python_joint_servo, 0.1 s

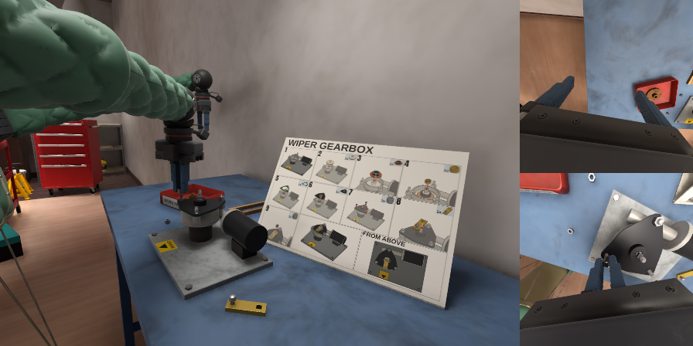R joints 111 58 -105 125 -80 86 -160, 619 -249 998, 0 0 -100, 71 -71 0, 12. L joints 106 48 -91 95 102 -100 48, 809 275 1124, 0 0 -100, 0 -100 0, 110. Torso joints 583. Camera 518 -903 1183, 44 87 -22, 90 -44 3
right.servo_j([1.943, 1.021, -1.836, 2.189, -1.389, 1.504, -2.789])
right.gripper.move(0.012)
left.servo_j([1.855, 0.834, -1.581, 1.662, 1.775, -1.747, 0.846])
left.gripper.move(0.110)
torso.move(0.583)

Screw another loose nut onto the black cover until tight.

right.servo_j([1.938, 1.021, -1.838, 2.189, -1.395, 1.501, -2.788])
right.gripper.move(0.007)
